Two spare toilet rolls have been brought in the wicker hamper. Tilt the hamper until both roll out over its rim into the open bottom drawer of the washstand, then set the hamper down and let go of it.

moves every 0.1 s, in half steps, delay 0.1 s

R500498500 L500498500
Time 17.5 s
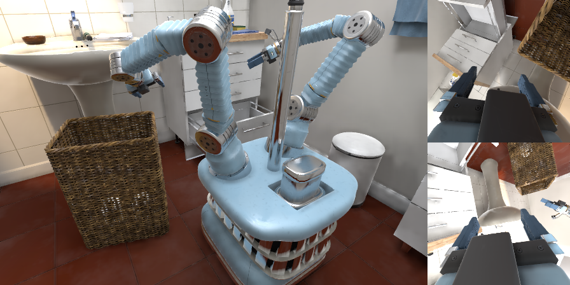C529 R539558555414549509488498401094e626516479 L434569490511555583408537488094e495512406

L500496500
R501502499
R501506499e501510499 L501496499e504510499
R501512499e500518500 Le506518497
R500518500e500524500 Le508524497
R500520500e500524500 Le507526499
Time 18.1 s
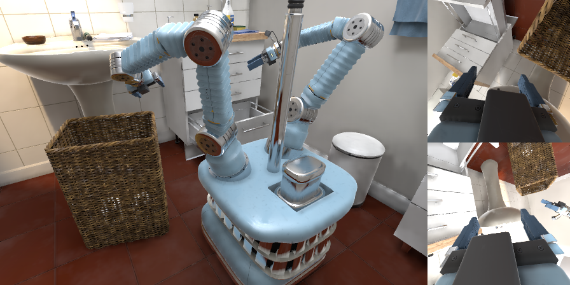C529 R540561555414549509488498401094e626519479 L434569490511555583408537487094e496515406

R500524500e500528500 Le507528499
R501530499e500532500 L500496500e507532499
R501534499e500536500 Le507536499
R501536499e500540500 Le507540499
R500538500e500542500 Le507542499
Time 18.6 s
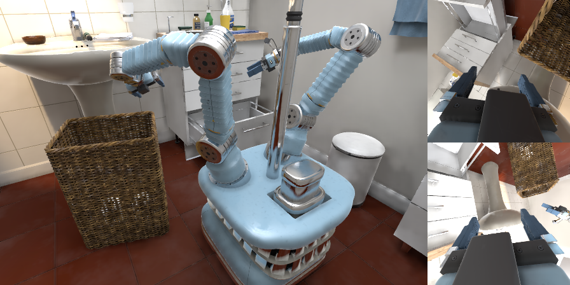C529 R540570555414549509488498401094e626527479 L434569490511555583408537487094e497523405

R500540500e500544500 Le507544499
R500540500e500544500 Le506544500
R501544499e500544500 Le503544500
R501544499e500542500 L500496500e501542501
R500544500e500542500 Le501540501
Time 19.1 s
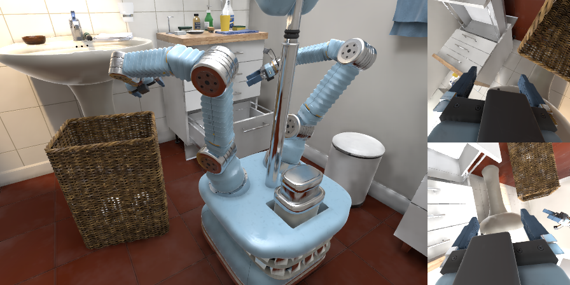C529 R540582555413549509488498401094e626538479 L434568490511555583408537487094e499535405

R500544500e500542500 Le500542503
R500542500e500544500 Le500542503
R501540499e500544500 Le499542504
R501538499e500542500 Le497542503
R501536499e499542499 Le497542503
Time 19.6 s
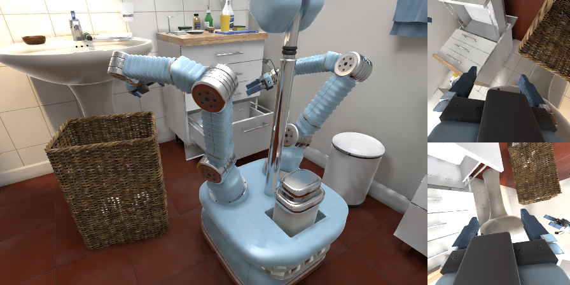C529 R540593555413549509488498401094e626550480 L434568490511555583408537487094e498545406

R500534500e499544499 Le496542504
R500528500e500538500 L501498499e496536504
R500526500e500532500 Le496530504
R500520500e500524500 Le497522503
R500518500e500518500 L500500500e497518503
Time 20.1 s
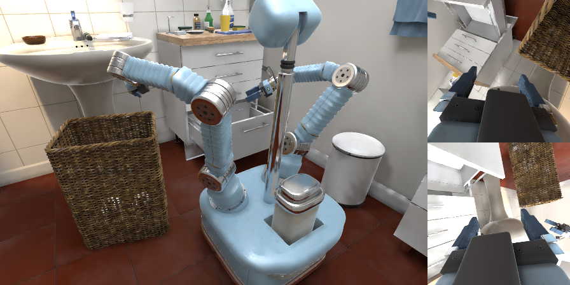C529 R540601555414549509488498401094e626559479 L434568490511555583408537487094e497554407

R501512499e500514500 Le499512501
R501508499e500510500
hold
hold
hold
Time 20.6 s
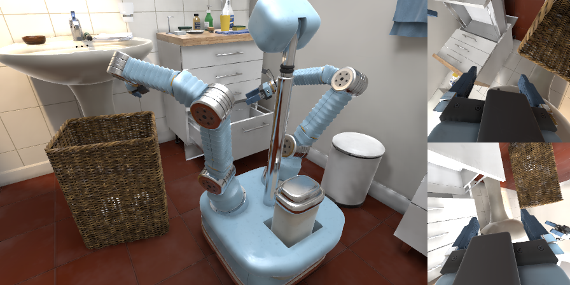C529 R540603555414549509488498401094e626561479 L434569490511555583408537487094e497556408

R492502497504492501472 L497500500503502506477
R482504496508484503500 L493502499507504513500
R472508494511476506500 L487506496511504520500
R465510493516470507500 L484506493514504525500
R462514490517466509500 L483508491514506528500
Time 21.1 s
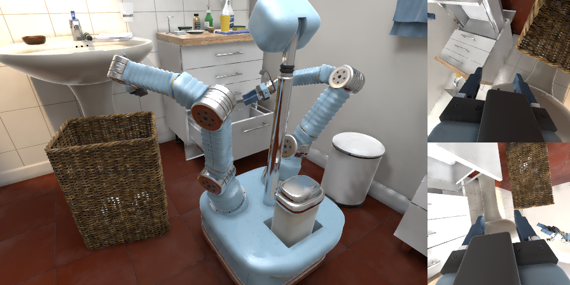C529 R534605554411546499504506400066e625560487 L432570489507550586404526492071e498557405

R460514489520466509500 L482508493514506528500
R458514486518468510500 L480510491513504530500
R458514486520470511500 L483508491511502531500
R458516486521470513500 L483510491510500533500
R458516483521470513500 L482510490508500531500
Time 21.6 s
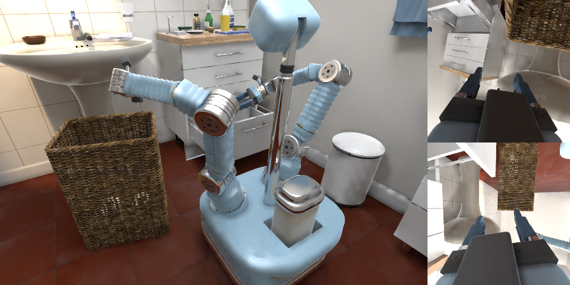C529 R523610550410539481530525408066e618558500 L427573488497541591400499497071e500559401

R458516480521470513500 L483510489507500533500
R458516480523472514500 L483510489506498534500
R458518477523472514500 L483510489501496535500
R456520476521474516500 L483512486498496535500
R456520473523474517500 L483512486497496534500
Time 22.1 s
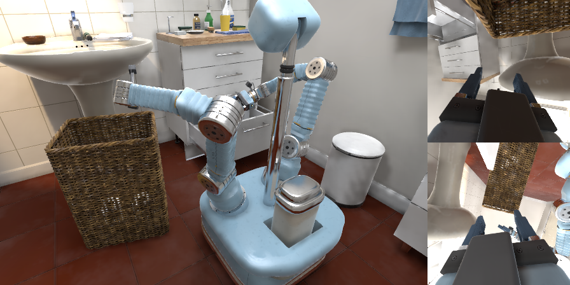C529 R512615545413534465548546425066e608557512 L422576485483536592405468495071e503562396

R458520472523474517500 L484512484494494534500
R458522469524474518500 L484512484491494534500
R458524466524476518500 L484512482489494537500
R459524465524478518500 L484512482486494534500
R459524465524478518500 L486512480483492534500
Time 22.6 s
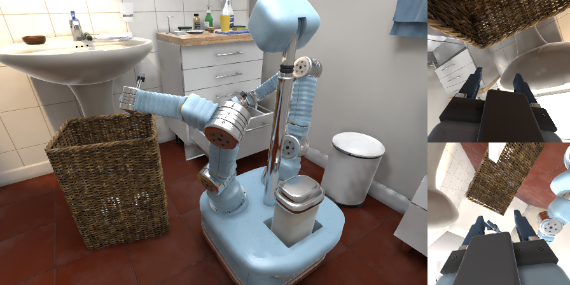C529 R501621536417528452553568449066e597557521 L418580481468536588420441495071e507564392

R460524463525478517500 L486512480482492532500
R463524460524478516500 L486510480479492532500
R465524459523480517500 L486510480476492530500
R466524460523480517500 L487510479474492528500
R468524459524480516500 L487510479473494527500
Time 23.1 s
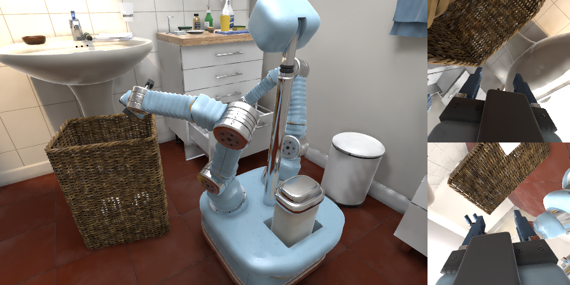C529 R491629526423527443548584475066e586560527 L414584475452541577439421504071e513564394

R469524457524482516500 L487508479472494525500
R470524459524482516500 L487506479469494523500
R472524458523482514500 L486506477467492521500
R475524458523482514500 L484506479466494520500
R476526456523480514500 L486506480467496518500
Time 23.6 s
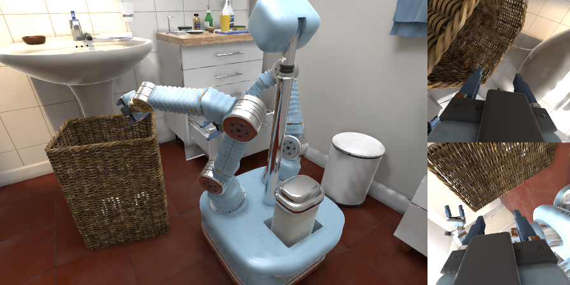C529 R483636515429529436538593500066e577562530 L410587470439550561455414525071e519561402

R477526458525480514500 L486506480466496517500
R476526459525482514500 L484506479465496515500
R477524458524482513500 L484506479465496513500
R477526458524480513500 L483506477463496511500
R479528459525478514500 L483506477462498510500
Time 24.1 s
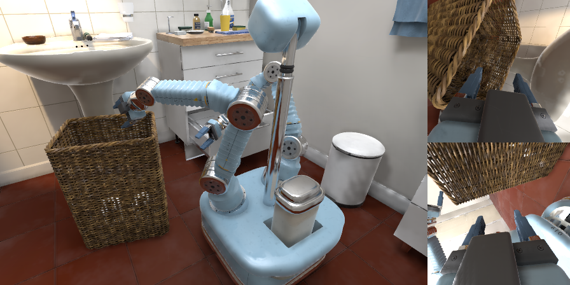C529 R477643504437535431523594526066e568564531 L406589465430558541465422551071e521558412

R480528460525478514500e459508496 L482508479462498507500
R482528459525478514500e459508493 L482510479462498504500
R482530459525478514500e460510494 L483512477462500501500
R482532459524476516500e462514496 L483512477462502498500
R485530459524474516500 L482516479463502497500
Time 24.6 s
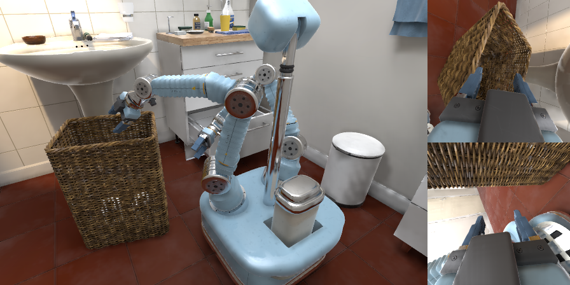C529 R472652494446543427503587549066e557567530 L401592459429568520466443575071e518554422

R485532459524474516500 L482518479463504494500
R486534460524472516500 L483520477465506490500
R487540465521472516500 L483522477466506489500
R487542467521472516500 L483526477468508487500
R489546475518472516500 L484528482468510484500
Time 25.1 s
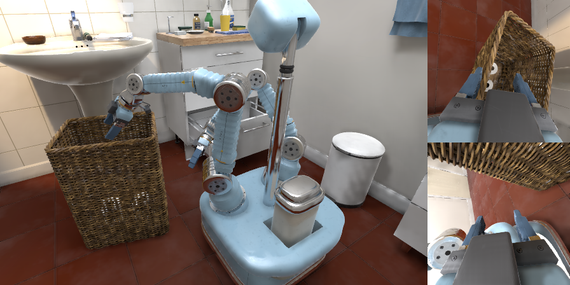C529 R468662484458551425477574563066e546572529 L396599453436577501467472590071e509552427

R489550480517472514500 L486530483469512483500
R493550490514474511500 L487530484473512482500
R496542493511478511500 L492526486479510484500
R497532497508484509500 L494518492484508487500
R499520499506490506500 L497512494490506490500
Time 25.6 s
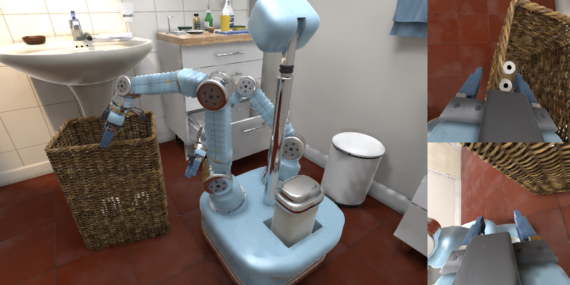C529 R466674481469556423455563563066e536580530 L393606450448584489474497597071e498551428

R500508500
hold
hold
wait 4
R501496499 L503494500
hold
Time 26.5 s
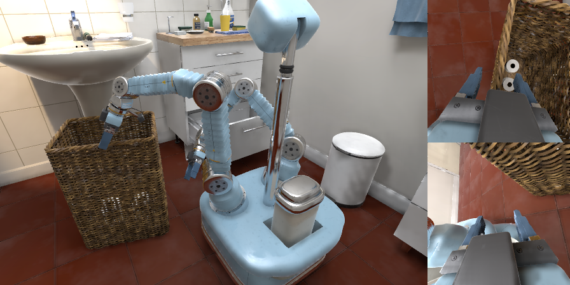C529 R466675481470556423454562563066e536581530 L393607449450585488475499597071e497551428

hold
R501496501
hold
L494502500
L480514500499502501500
L465526498499502501490
L459536496
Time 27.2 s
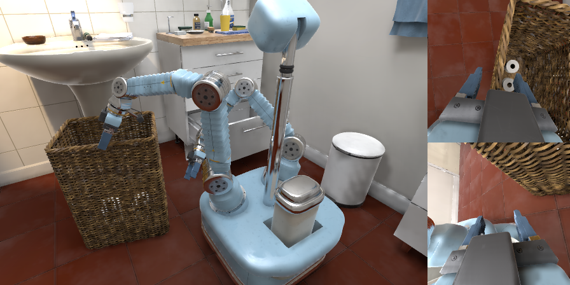C529 R466675481470556423454562563066e536581530 L390609450449585488476500597071e493552428

L460538494500500500478
L465536493
L473526493501500501486
L483516494
L492506497
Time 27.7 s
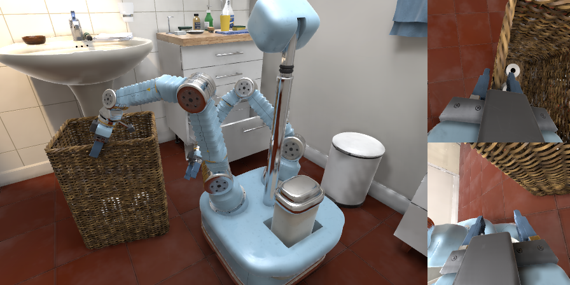C529 R466675481470556423454562563066e536581530 L381619448449585488476500597033e484553428

hold
hold
L503496500500500500467
hold
hold
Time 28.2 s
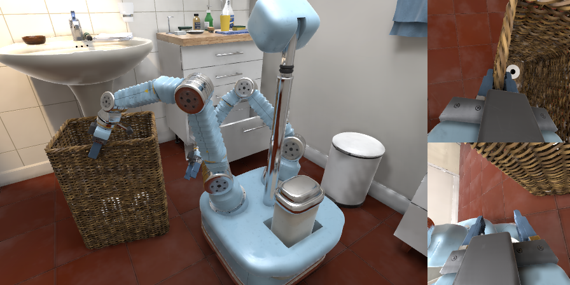C529 R466675481470556423454562563066e536581530 L380620447449585488476500597021e483553427

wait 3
R501498499 L503488500497500500500
R503498497500500497500 L504480499493500499500
R504498499499502496500 L506464494489500497500
R506496500499504496500 L507450487483500497500
R507498499497504494500 L509444483479500496500
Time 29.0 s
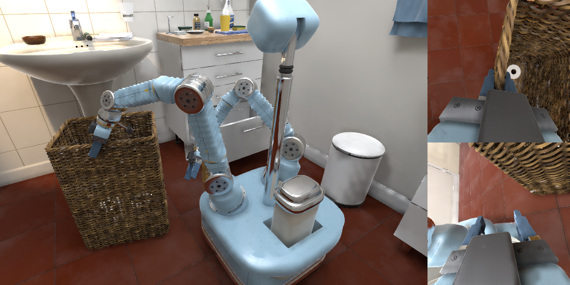C529 R467675481470556423456563563066e536581530 L380617447450585484476504597021e483553428

R508498497497504494500 L507446487479500496500
R506500497497502494500e494500494 L507450490480502497500
R506500497497504494500e494500494 L507454490479502496500
R506500497497504494500 L508450494479502496500
R507500499497504494500 L508454494480502497500
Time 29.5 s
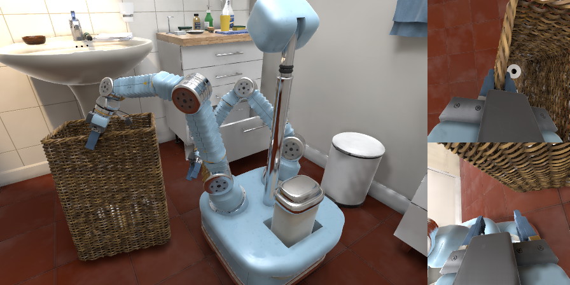C529 R468676480471556422461567563066e536580529 L382608444454584471476520595021e481553428

R506498500 L507462496484502499500
R504498499497502497500 L504472499489506500500
R504498499497502497500 L506468500490506501500
R504498499499502496500 L506464497490504501500
R504498499499502496500 L507458496493502501500
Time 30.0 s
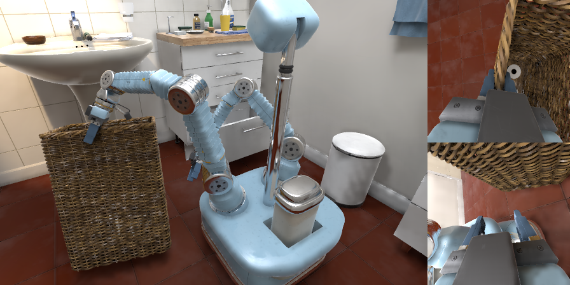C529 R469676480471555422465570562066e536580529 L383601443455580460477533592021e479554428

R504500499499504496500 L510454493497500503500
R501500496496506493500 L523440480500494503500
R496498493493510490500 L534430463500486503500
R477496486493508493500 L544438453499476501500
R460494480496506499500 L545456455497474500500
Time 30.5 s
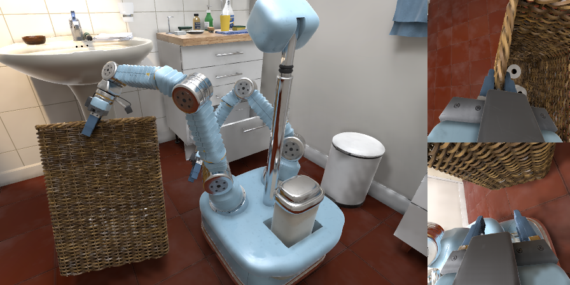C529 R469677479471554421474574561066e534581529 L387590437457577453471537588021e484553429

R451492479497504506500 L538472468499482501500
R453488482499502510500 L528476483501490501500
R463490486500502508500 L518482496
R476492490500500506500 L511486500504496501500
R489494494
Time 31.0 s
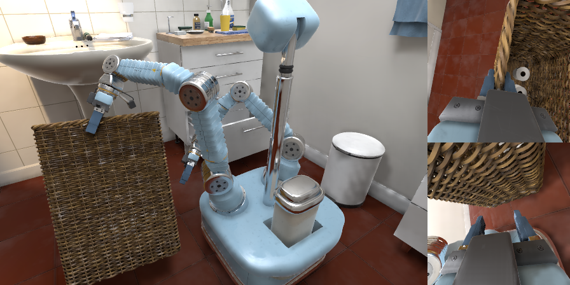C529 R458675474467552421472574561066e530585527 L394587431464576446459539582021e488552429

L504486501
hold
R500496500
R499496499
R486494494501500504500e490502490 L507488501504498499500
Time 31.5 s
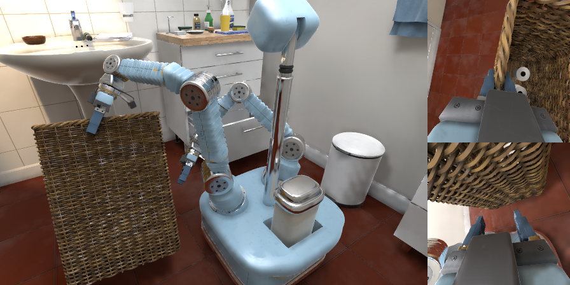C529 R457675473467551421471574560066e530585527 L395587431464576445458539582021e488552429

R472492489501500507500 L511486500
R455492480500500508500 L516484499506496500500
R446492477500500511500 L518484499501496501500
R458494483499500513500 L518484499499494504500
R476498493500498514500 L524480501497494506500
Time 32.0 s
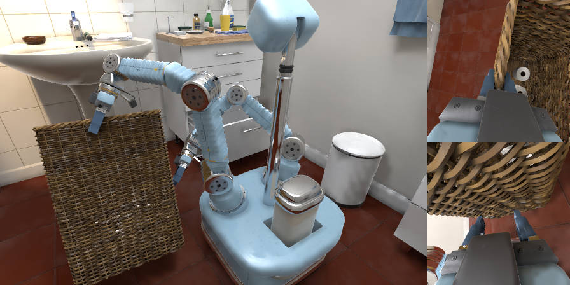C529 R447674469464549421466572560066e524589524 L397587430466577446456538582021e490552429

R480508497500494517500 L537474511494492511500e531496514
R476520496500488520500 L551470520491490517500
R472528494499486524500 L558470530490490521500
R470528493499486524500 L559472534489492523500
R467528493499488524500 L558478538487492524500
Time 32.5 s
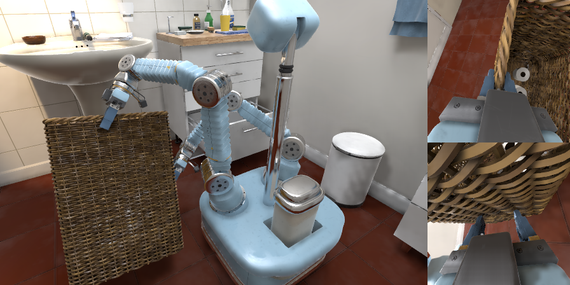C529 R441679468463542417449565556066e519600527 L408583434462566435443539573021e501551434

R465526490500490525500 L558482544486494523500
R466526489500492525500 L558488550484494521500
R466524489500494525500e476558496 L558492550486496520500
R465524487497494525500e476560490 L558498552486496520500
R465522484497496525500e479562493 L559504557486496520500
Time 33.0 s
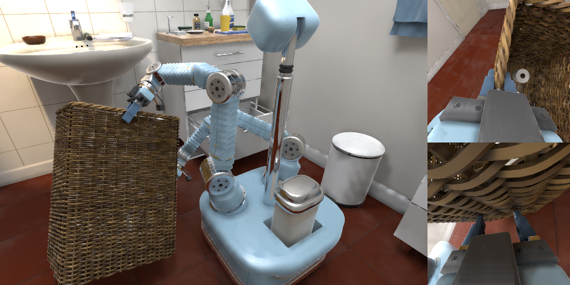C529 R432687465463533413431552550066e512616527 L421583445456546423430536562021e510552441

R465520484496500527500 L558508561486496520500
R466516486493502527500 L559510562484496518500
R466510489491502525500 L561510564484496518500
R465502487489504525500 L561510564484498518500e555528581
R468490487487506527500 L562508562484500521500e572542589
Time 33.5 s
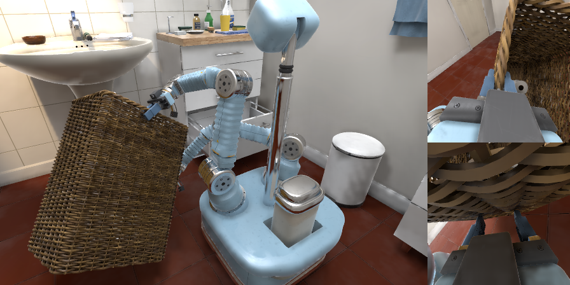C529 R424693463459519411419537546066e509633526 L435587460453523415420530552021e519555458

R469480489484508527500 L563506564486502520500
R470464490483508525500 L565496560484502521500
R469452491483508525500 L564488555484502518500e562550554
R470436493482508524500 L565480554486504520500e571558551
R473428493482508524500 L561478552484504518500e561554538
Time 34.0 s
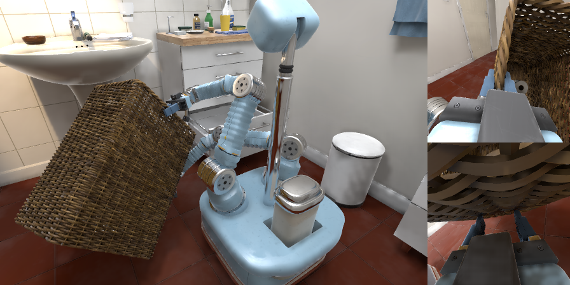C529 R417689461453498412414523545066e509644525 L449587475451500413415521548021e536568475

R475420497479508524500 L561478552486506520500e548544526
R476418501479510524500 L559478551486508520500e541540518
R479416504477510523500 L556476551487508518500e537536514
R480414508477510523500 L554478551486510517500e532536513
R484414513477508520500 L551478551487510516500e528532511
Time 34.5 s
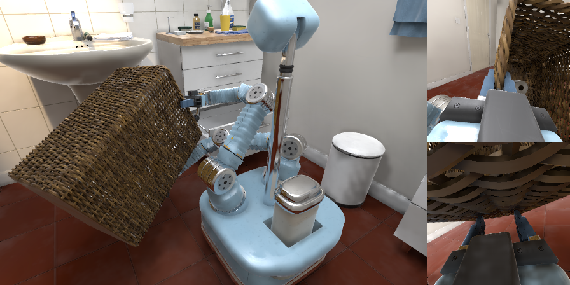C529 R412673462450474417413513548066e509648525 L463582489450479416414513549021e547579481

R487410518474510520500 L549476550486510514500e524528510
R491412523473510518500 L544472550486510511500e518524507
R496410527473508518500 L542470548487508510500e514522509
R500410528473506518500 L539468548489508508500e511520509
R504408530470504518500 L539466548487508507500e510516507
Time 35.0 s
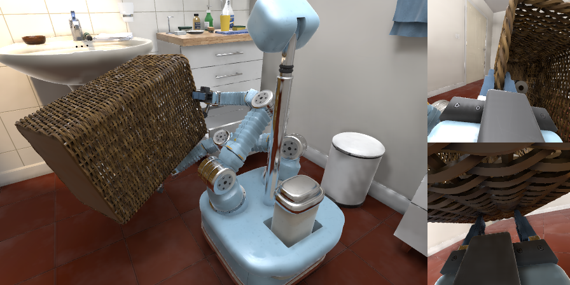C529 R410657468451451428415509552066e510650526 L474576502447462424416509554021e552586483

R508410528470504515500 L539466545486506506500e507514507
R513410530470502515500 L541464544487504504500e506512506
R517412528469500517500 L542464540489502506500e504512507
R518412530469498517500 L541462538489502506500e504510507
R523410531470498515500 L544462535489502506500e506510506
